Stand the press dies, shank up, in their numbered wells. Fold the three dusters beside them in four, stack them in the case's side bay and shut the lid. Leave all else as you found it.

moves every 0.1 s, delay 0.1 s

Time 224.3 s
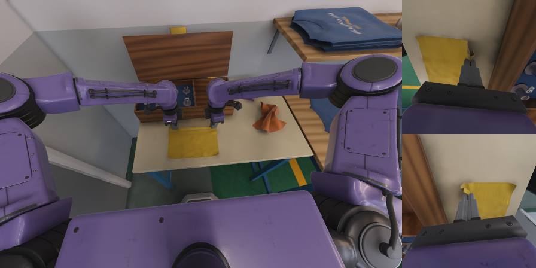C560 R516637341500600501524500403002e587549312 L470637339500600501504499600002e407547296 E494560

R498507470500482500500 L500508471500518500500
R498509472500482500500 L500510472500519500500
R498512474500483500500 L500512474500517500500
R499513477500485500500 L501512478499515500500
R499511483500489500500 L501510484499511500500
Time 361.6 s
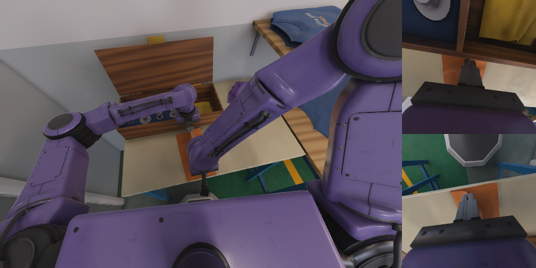C560 R503640287503600500402503478002e546514291 L487640339502600500598498522003e411582301 E494560

R487513496500500502500 L486514496
R488513497 L488513497
R490512498 L490512497500500501500
R493510499 L493510498
R496507499 L496507499
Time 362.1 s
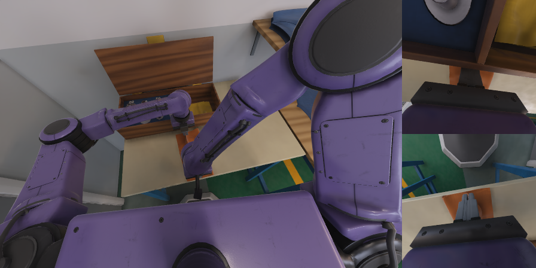C560 R497646286501600500402501478002e537518291 L481646338500600500598500522003e407585298 E494560

L499504499
hold
hold
R500501500
hold
hold
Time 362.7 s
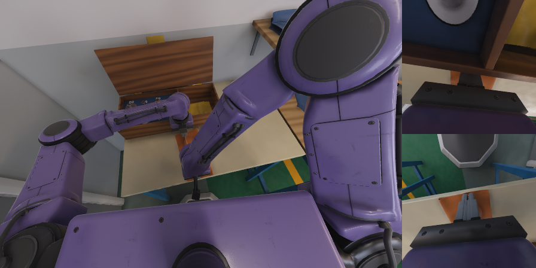C560 R496648286501600500402501478002e535519291 L480648337500600500598500522003e406585298 E494560

R500504500 L500503500
R500506500 L499505500
R500507500 L499507500
R500505500500500501512 L499505501500500500512
R498503499e499504505 L498503500
